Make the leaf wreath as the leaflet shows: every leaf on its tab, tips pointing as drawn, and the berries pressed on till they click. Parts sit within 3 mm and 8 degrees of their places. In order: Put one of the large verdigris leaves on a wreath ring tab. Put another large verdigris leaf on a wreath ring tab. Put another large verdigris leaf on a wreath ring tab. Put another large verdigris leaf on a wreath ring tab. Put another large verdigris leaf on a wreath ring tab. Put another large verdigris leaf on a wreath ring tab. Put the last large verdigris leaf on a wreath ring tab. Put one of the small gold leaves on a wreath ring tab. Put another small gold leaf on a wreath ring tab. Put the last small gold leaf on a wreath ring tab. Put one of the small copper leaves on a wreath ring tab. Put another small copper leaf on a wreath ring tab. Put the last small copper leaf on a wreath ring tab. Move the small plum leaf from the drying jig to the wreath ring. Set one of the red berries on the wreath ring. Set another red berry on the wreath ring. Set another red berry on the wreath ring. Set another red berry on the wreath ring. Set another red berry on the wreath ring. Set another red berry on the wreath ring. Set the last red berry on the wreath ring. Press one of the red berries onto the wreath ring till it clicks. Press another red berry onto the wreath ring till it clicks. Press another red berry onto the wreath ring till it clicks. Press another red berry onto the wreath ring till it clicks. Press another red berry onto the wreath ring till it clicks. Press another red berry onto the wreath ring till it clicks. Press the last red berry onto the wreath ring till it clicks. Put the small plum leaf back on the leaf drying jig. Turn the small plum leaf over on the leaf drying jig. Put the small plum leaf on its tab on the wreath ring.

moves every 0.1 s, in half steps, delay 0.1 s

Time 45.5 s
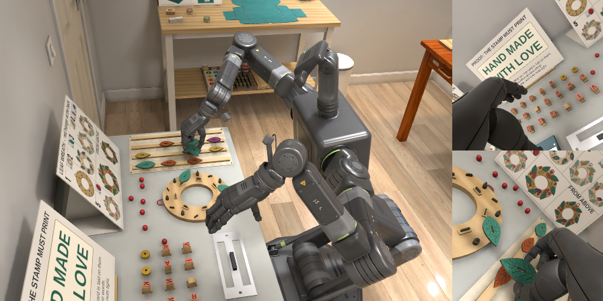C538 R475751572498600499414498449021t515520624i515569626m507543570r490541561l478540556e520691661 L510696435497600500598503518096t515512623i521394624m504394625r487393622l472396602e586700410

R538498445499414498500e483496484
R538498443498412499500e474496476
R538498443498414499500
R537502448498418499500
R536508450499422498500
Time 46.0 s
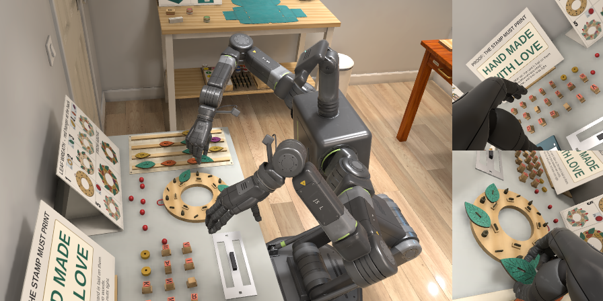C538 R485751559499600498471498404021t515520624i515569626m507543570r490541561l478540556e515691656 L510696435497600500598503518096t515512623i521394624m504394625r487393622l472396602e586700410

R528516461499436498500
R521524471500454500500t499505500i501494499m500500499
R512528484498474501500
R507528496498488501500
R502522501
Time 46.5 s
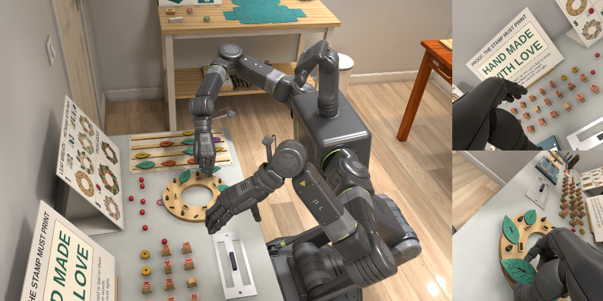C538 R491756549500600498518498402021t514520625i515569626m507543569r490541561l478540556e506697647 L510696435498600500598502518096t515512623i521394624m504394625r487393622l472396602e586700410

Re499498498
R501502502
hold
hold
R499500498
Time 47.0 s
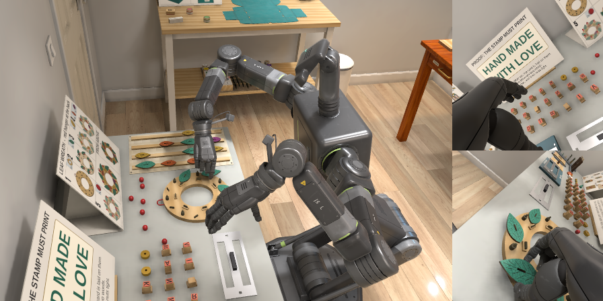C538 R491759549500600497520497402021t514520625i515569626m507543569r490541561l478540556e505698647 L510696435497600500598503518096t515512623i521394624m504394625r487393622l472396602e587699410

R499500496500502500500
R499504496
R500506500
R502508501
R502506501
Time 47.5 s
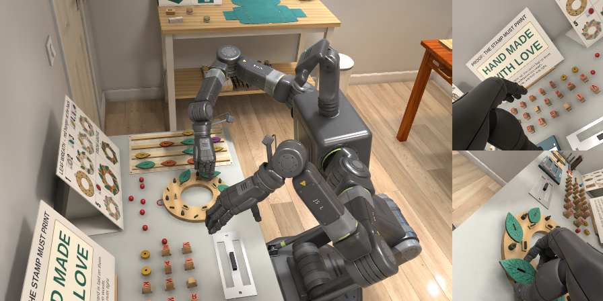C538 R490760548500600497519497402021t514520625i515569626m507543569r490541561l478540556e505698646 L510696435498600500598502518096t515512623i521394624m504394625r487393622l472396602e587699410

Rt501506499
hold
hold
Rt501503500i500497500
Rt499500500i499500500
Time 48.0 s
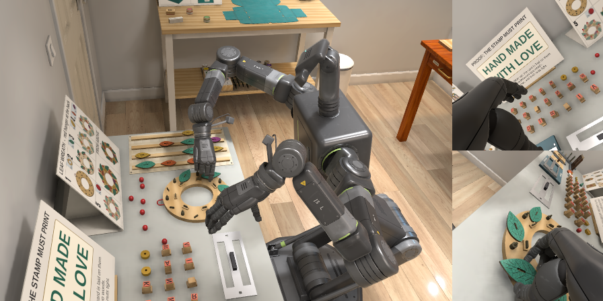C538 R491761548500600497519497402021t514520625i515569626m507543569r490541561l478540556e505699646 L510696435497600500598503518096t515512623i521394624m504394625r487393622l472396602e587699410

Rt500499500i500501500
R501500502t500499500i500502500
Rt500498500i500503500
Rt500497500i500504500
Rt500495500i500511500m500500502r500500502l500500501
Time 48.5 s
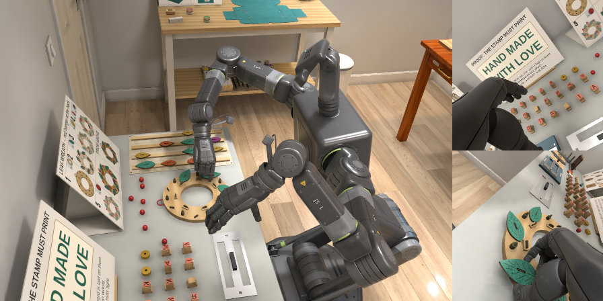C538 R491761548500600497519497402024t514517625i515569626m507543569r490541561l478540556e505699646 L510696435498600500598502518096t515512623i521394624m504394625r487393622l472396602e587699410

Rt501498500i500511500m500500504l500499502
Rt501501499i500510499m500500504r500500502l501499503
Rt501502500m500500503r500500502
R502488501i500500499r500500502
R502472501t500501500i500496500r500500502l500500501
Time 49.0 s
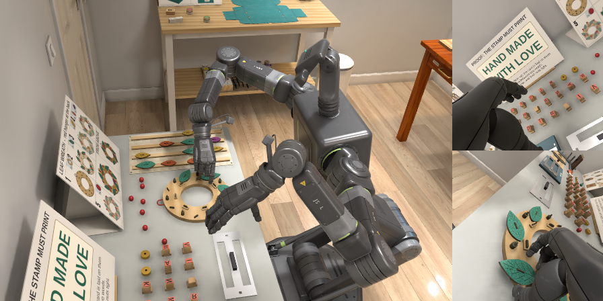C538 R490761548500600497519497402032t515515624i515582625m507543573r490541564l479539559e505699646 L510696435498600500598502518096t515512623i521394624m504394625r487393622l472396602e587699410

R499458511
R495456524
R485462548500504500500
R474474576500506500500
R463486602500508500500e551508560
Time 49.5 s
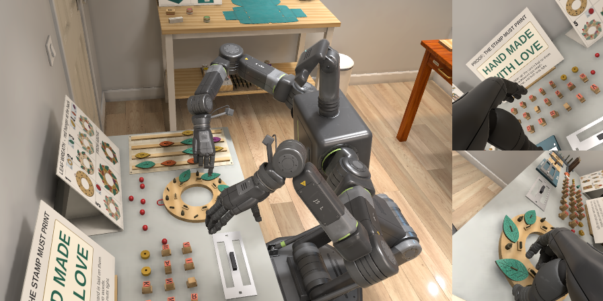C538 R489753553500600497518497402029t515517624i515578625m507543574r490541566l479539560e508697650 L510696435497600500598503518096t515512623i521394624m504394625r487393622l472396602e587699410

R460494620500506500500
R457498627502508499500
R457498627502508499500
R456500623502508499500e549514540
R462504613500506500500e542510531
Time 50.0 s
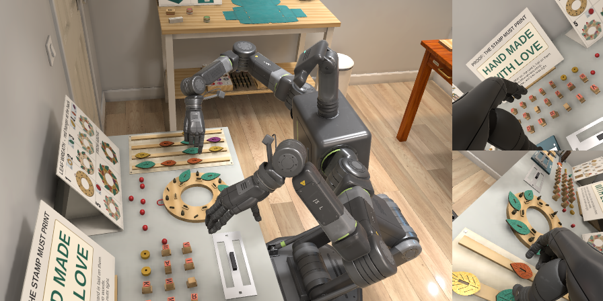C538 R479752580500600497512497401029t515516624i515578625m507543574r490541566l479539560e522702665 L510696435497600500598503518096t515512623i521394624m504394625r487393622l472396602e586700410

R468508592500506500500
R478514567
R488516537502502499500
R496516516
R499512504
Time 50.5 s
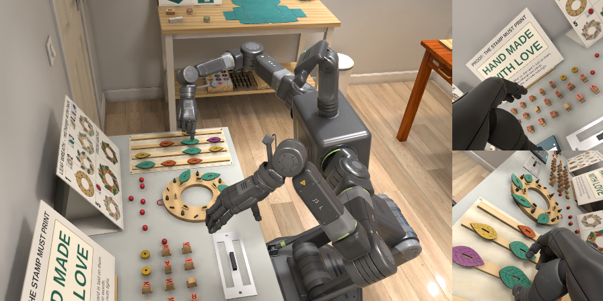C538 R472754601500600497507497400029t515516624i515578625m507543574r490541566l479539560e529704670 L510696435498600500598503518096t515512623i521394624m504394625r487393622l472396602e586700410

R502506499
hold
hold
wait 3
R501498498
hold
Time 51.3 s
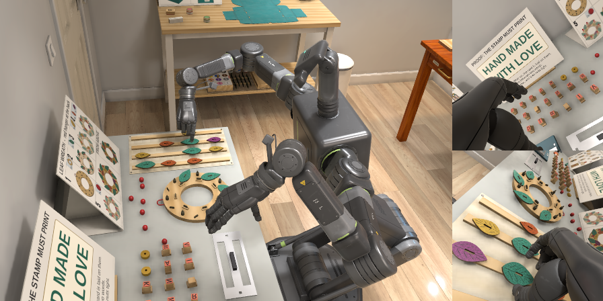C538 R471756601500600498507498400029t515516624i515578625m507543574r490541566l479539560e529705670 L510696435498600500598502518096t515512623i521394624m504394625r487393622l472396602e586700410

hold
hold
R502514499
R502530499
R502536499
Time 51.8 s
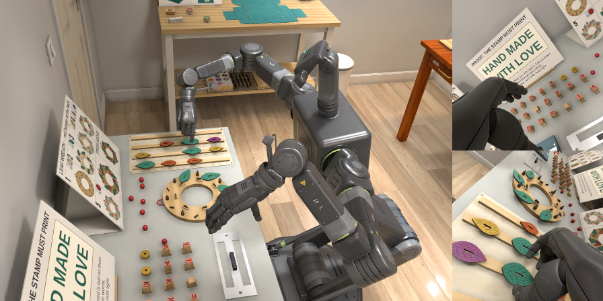C538 R471758601500600498507498400029t515516624i515578625m507543574r490541566l479539560e529705670 L510696435497600500598503518096t515512623i521394624m504394625r487393622l472396602e586700410

R500528500
hold
R502504501
hold
hold
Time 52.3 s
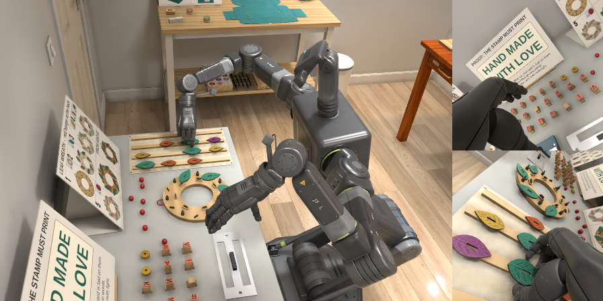C538 R471763601500600498507498400029t515516624i515578625m507543574r490541566l479539560e528706670 L510696435498600500598502518096t515512623i521394624m504394625r487393622l472396602e586700410

hold
Rt500504500i500496500
hold
Rt500504500i500496500
Rt500504500i500496500
Rt500504500
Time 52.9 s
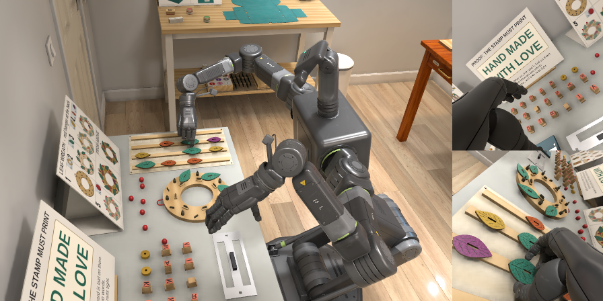C538 R471763601500600498507498400023t515521624i515573625m507543574r490541566l479539560e528707670 L510696435498600500598502518096t515512623i521394624m504394625r487393622l472396602e586700410

Rt500504500i500496500
Rt500503499i500498500l500500499
Rm500500498r500500498l500500498
R500488500t500504499i500496499m500500497r500500497l500500497
R500468500
R500452492501504502500m500500498r500500498
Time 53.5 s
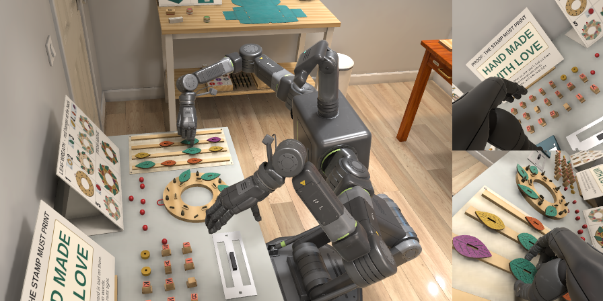C538 R471762601500600498507498400020t515522624i515572625m507543571r490541563l478539557e528706670 L510696435498600500598502518096t515512623i521394624m504394625r487393622l472396602e586700410

R497446476502512501500e497478497
R491454448502526499500e487474489
R482466418502540499500
R479484392502554499500
R474492372502562499500
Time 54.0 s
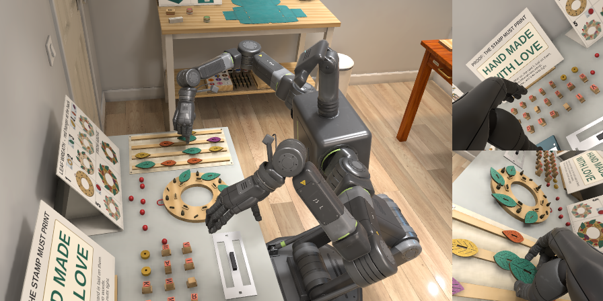C538 R469752589500600500487500401020t515522624i515572625m507543570r490541562l478539556e526702668 L510696435498600500598503518096t515512623i521394624m504394625r487393622l472396602e586700410

R472496368500566500500e432448430
R474496368501564502500e428438415
R475496370501564502500
R474498368500566500500
R472498373500564500500
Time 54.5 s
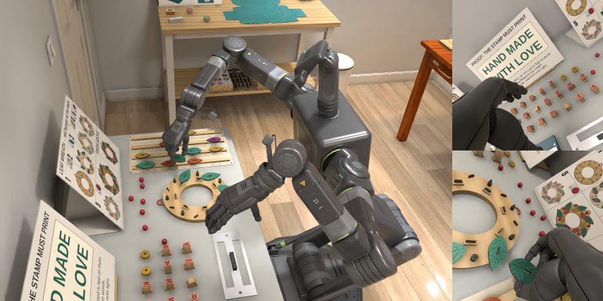C538 R462752557501600501438502422020t515522624i515572625m507543570r490541562l478539556e509690650 L510696435498600500598502518096t515512623i521394624m504394625r487393622l472396602e586700410

R474504381501560502500
R477512392501554502500e452482364
R483522420500542500500
R490526451500528500500
R496530480
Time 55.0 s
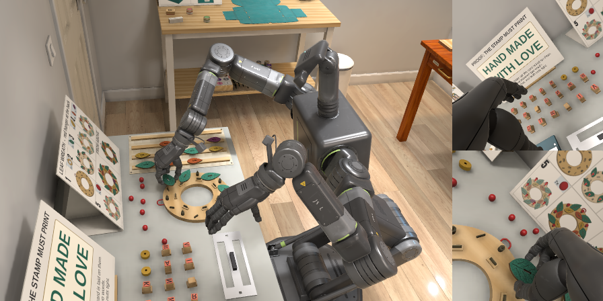C538 R457755531503600501410503456020t515522624i515572625m507543570r490541562l478539556e497684618 L510696434497600500598503518096t515512623i521394624m504394625r487393622l472396602e586700410

R499524496
R501514502
hold
hold
hold
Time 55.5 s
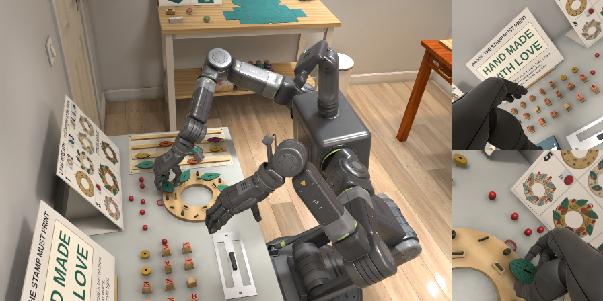C538 R456759530502600501409503459020t515522624i515572625m507543570r490541562l478539556e495686614 L510696435497600500598503518096t515512623i521394624m504394625r487393622l472396602e586700410

hold
R501498504
hold
R500498506
hold
hold
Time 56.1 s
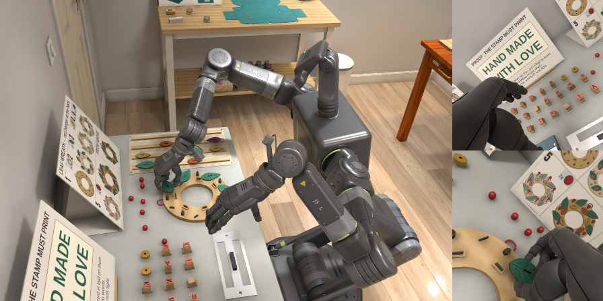C538 R456759530502600501409502459020t515522624i515572625m507543570r490541562l478539556e495686614 L510696435498600500598502518096t515512623i521394624m504394625r487393622l472396602e586700410

hold
R502498499500498500500
R503500497500496500500
R504502499500496500500
R504504501
R502506501
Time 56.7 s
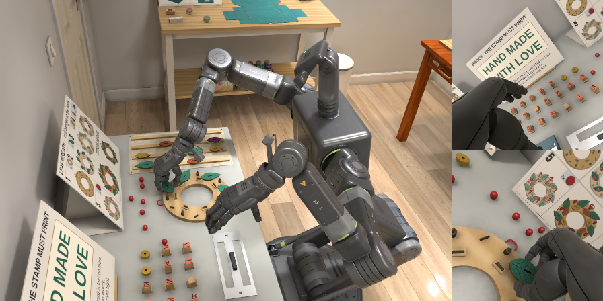C538 R456760530502600501410503457020t515522624i515572625m507543570r490541562l478539556e495687614 L510696435498600500598502518096t515512623i521394624m504394625r487393622l472396602e586700410

R501506502
hold
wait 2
R502498501
Rt499503500i501497500m500500499r500500499l500501499
Rt500501500i500499500r500500499l500500499
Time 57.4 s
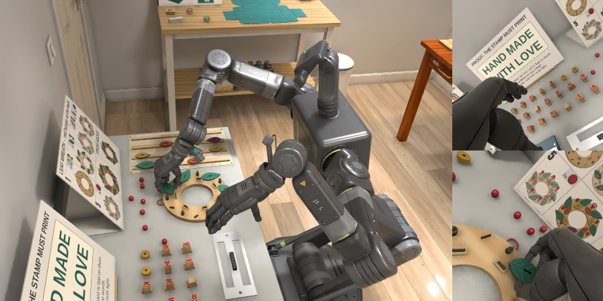C538 R456761530502600501410503457020t515522624i515572625m507543570r490541562l478539556e494688614 L510696435497600500598502518096t515512623i521394624m504394625r487393622l472396602e586700410

Rt500499500i500501500m500500501r500500501l500500501
Ri500501500m500500501r500500501l500499501
Rt501498500i500502500
Rt501497500i500503500
Rt500496500
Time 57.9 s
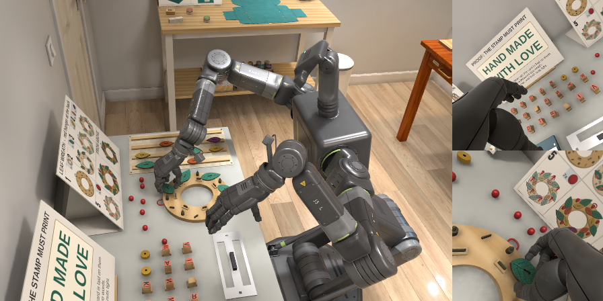C538 R457761529502600501410503457023t515521624i515574625m507543570r490541562l478539557e494688614 L510696435498600500598502518096t515512623i521394624m504394625r487393622l472396602e586700410

Ri500502500m500500502r500500502l501500501
Rm500500503l501500502
Ri500501500r500500502
R501494502m499500502r500500502l500500502
R501480502
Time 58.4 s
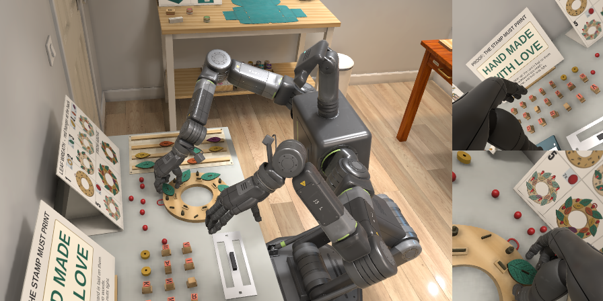C538 R457761529502600501410503457028t515517624i515577625m507543573r490541564l479539558e494688614 L510696435498600500598502518096t515512623i521394624m504394625r487393622l472396602e586700410

R501464504499498502500e507478504
R495456512499490502500
R488458524499478502500
R475470543499460502500
R463480559499444502500
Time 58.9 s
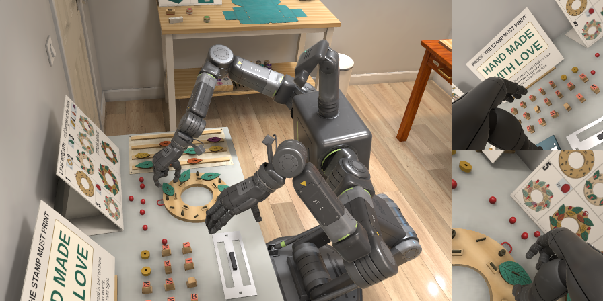C538 R455754531501600501413501451028t515517624i515577625m506543574r490541566l479539560e496684618 L510696435497600500598503518096t515512623i521394624m504394625r487393622l472396602e586700410

R457490567498436501500
R458494564498434501500
R458498564499434502500e500580544
R457498567499432502500e496600528
R456500571498430501500e491604505
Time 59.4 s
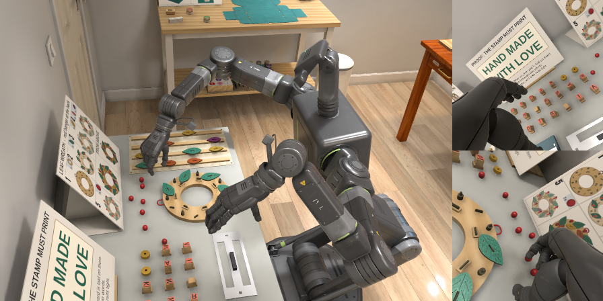C538 R445751545500600500448500415028t515517624i515577625m506543574r490541566l479539560e498695633 L510696435497600500598503518096t515512623i521394624m504394625r487393622l472396602e586700410

R454502572498428501500e485582477
R457508569498428501500
R469512553498444501500
R479514535499460502500
R491516519499480502500
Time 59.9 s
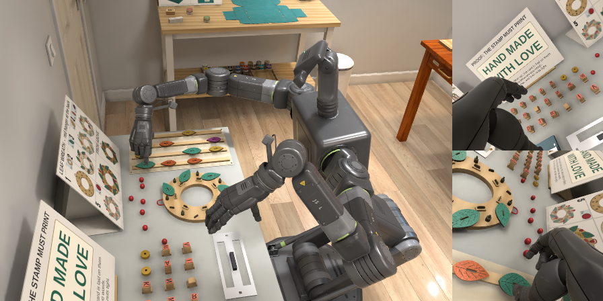C538 R435753561501600498501498400028t515517624i515577625m506543574r490541566l479539560e495712628 L510696435498600500598502518096t515512623i521394624m504394625r487393622l472396602e586700410

R496514509501492502500
R499508504
hold
hold
R502498501
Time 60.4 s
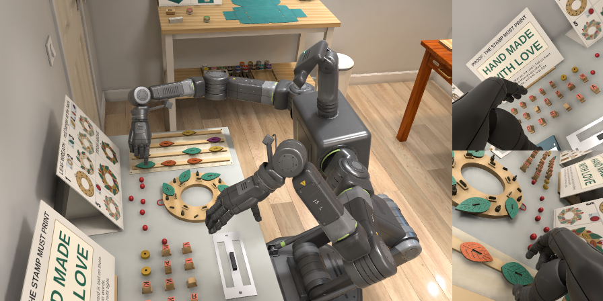C538 R433756564500600498511498401028t515517624i515577625m506543574r490541566l479539560e494714625 L510696435497600500598503518096t515512623i521394624m504394625r487393622l472396602e586700410

R502498501
R502506501
R502522499
R502532499
R502532499
R501524502
